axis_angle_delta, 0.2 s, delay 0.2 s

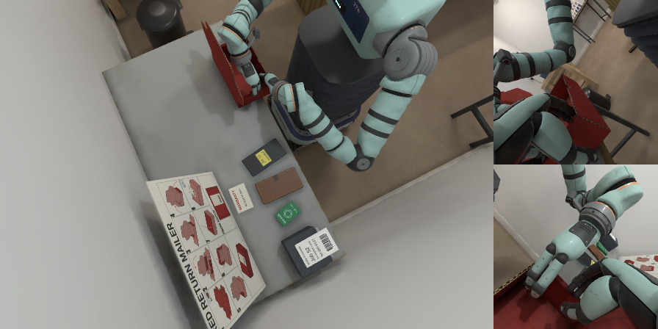R 453 35 877, 0 2 -100, -2 100 2, 16, tips 13 25 104, 18 53 105, 3 54 105. L 404 51 844, 18 -14 -97, -3 99 -15, 47, tips 13 -10 105, 18 -69 105, 4 -69 105. Base. Camera 660 413 1772, -8 -16 -98, -90 44 0

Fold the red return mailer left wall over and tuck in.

right position: 0.1 -1.1 2.0; rotation: -1.00 0.04 0.06 1.2; gripper: 2.2; thumb: 0.0 0.0 0.0; index: 0.1 1.0 0.2; middle: 0.0 0.3 0.2
left position: 0.2 -0.4 2.9; rotation: 0.06 1.00 0.01 0.2; thumb: 0.0 0.0 0.0; index: 0.0 0.0 0.0; middle: 0.0 0.0 0.0
base: 0.0 0.0 0.0
